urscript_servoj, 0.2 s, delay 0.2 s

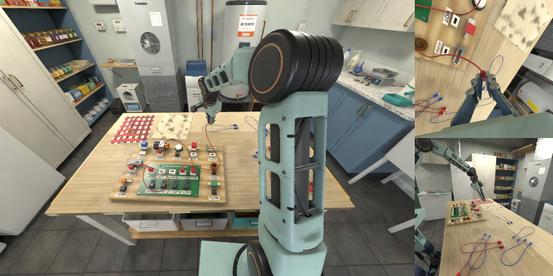R joints -7 28 15 91 -25 40 82, 642 162 222, 43 -1 -90, 66 69 31, 11. Torso joints 414. Base. Camera 3 140 677, 73 5 -68, 6 -100 0
servoj([-0.1303, 0.4897, 0.2616, 1.5946, -0.4346, 0.6926, 1.4376])
rq_move(235)
set_torso([0.414])
set_base([0.000, 0.000, 0.0000])

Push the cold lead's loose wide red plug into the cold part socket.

servoj([-0.1570, 0.4331, 0.3588, 1.4901, -0.2022, 0.8640, 1.5229])
rq_move(255)
